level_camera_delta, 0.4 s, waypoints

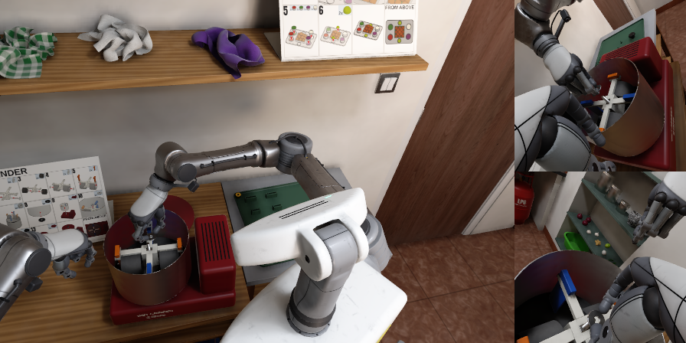R -236 845 635, 0 100 -5, -64 -4 -77, 5, tips 18 38 123, 18 71 124, 7 48 71, -11 46 63. L -367 787 484, -7 100 6, -62 0 -78, 10, tips 15 -32 134, 16 -70 136, 7 -46 80, -11 -43 71. Base. Camera 1915, 5 67 74, 100 -7 0

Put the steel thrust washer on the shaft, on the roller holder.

R490514491500497501495t501504498i501496498m500501499r500500500 L500500500500500500501t500500500i500500500m500500500r500500500 B500500500
